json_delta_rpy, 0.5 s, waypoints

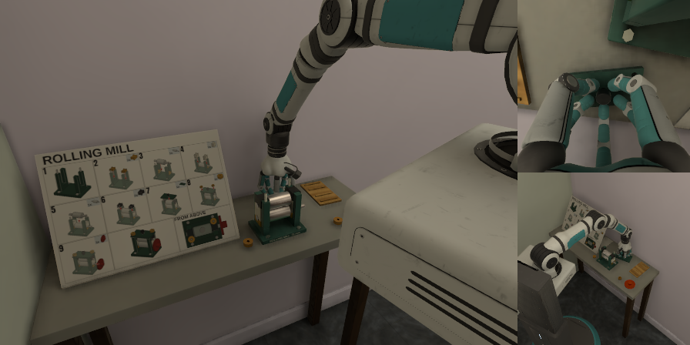R 679 -193 830, 0 0 -100, 85 52 0, 32, tips 0 -24 146, 22 -7 147, 14 19 147, -14 20 147, -23 -7 147. Base. Camera 45 405 1364, 68 -57 -46, -64 -77 0

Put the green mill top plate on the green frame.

{"arm": {"position": {"x": 0.1, "y": -0.5, "z": -2.0}, "rotation": {"roll": 0.0, "pitch": 0.0, "yaw": -0.5}, "grip": 0.15, "thumb": {"thumb_x": 0.0, "thumb_y": 4.0, "thumb_z": 0.0}, "index": {"index_x": -5.0, "index_y": 2.0, "index_z": 0.0}, "middle": {"middle_x": -3.0, "middle_y": -5.0, "middle_z": 0.0}, "ring": {"ring_x": 3.0, "ring_y": -4.0, "ring_z": 0.0}, "little": {"little_x": 5.0, "little_y": 2.0, "little_z": 0.0}}, "base": {"forward": -0.1, "left": -0.1, "turn_left": 0.0}}
